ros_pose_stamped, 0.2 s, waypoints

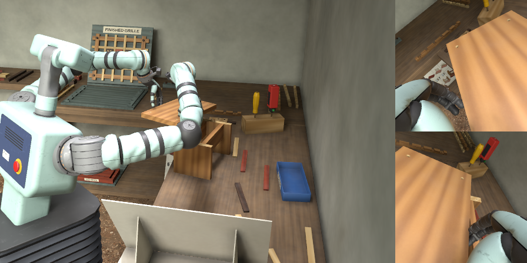R 624 -78 234, -20 26 -94, 96 -13 -24, 62, tips 13 8 104, 9 88 102, 1 77 105. L 594 73 236, -15 -34 -93, -83 -47 30, 55, tips 12 -6 105, 18 -73 105, 4 -73 105. Base. Camera -448 -1300 893, 62 67 -41, 74 -67 2
right_pose: {position: {x: 0.6241, y: -0.0779, z: 0.2339}, orientation: {x: -0.750, y: -0.640, z: -0.007, w: 0.166}}
right_gripper: {position: 0.0618}
right_thumb: {thumb_x: 0.0128, thumb_y: 0.0082, thumb_z: 0.1044}
right_index: {index_x: 0.0088, index_y: 0.0884, index_z: 0.1021}
right_middle: {middle_x: 0.0006, middle_y: 0.0768, middle_z: 0.1050}
left_pose: {position: {x: 0.5935, y: 0.0733, z: 0.2359}, orientation: {x: 0.856, y: -0.482, z: 0.017, w: 0.187}}
left_gripper: {position: 0.0547}
left_thumb: {thumb_x: 0.0124, thumb_y: -0.0057, thumb_z: 0.1045}
left_index: {index_x: 0.0176, index_y: -0.0731, index_z: 0.1051}
left_middle: {middle_x: 0.0036, middle_y: -0.0729, middle_z: 0.1050}
base: {forward: 0.0000, left: 0.0000, turn_left: 0.000}

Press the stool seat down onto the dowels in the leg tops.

right_pose: {position: {x: 0.6380, y: -0.1009, z: 0.2340}, orientation: {x: -0.741, y: -0.648, z: -0.012, w: 0.173}}
right_gripper: {position: 0.0464}
right_thumb: {thumb_x: 0.0126, thumb_y: 0.0080, thumb_z: 0.1044}
right_index: {index_x: 0.0178, index_y: 0.0742, index_z: 0.1058}
right_middle: {middle_x: 0.0039, middle_y: 0.0728, middle_z: 0.1054}
left_pose: {position: {x: 0.6028, y: 0.0324, z: 0.2365}, orientation: {x: 0.843, y: -0.502, z: 0.020, w: 0.193}}
left_gripper: {position: 0.0393}
left_index: {index_x: 0.0241, index_y: -0.0603, index_z: 0.1045}
base: {forward: -0.0002, left: -0.0006, turn_left: 0.001}
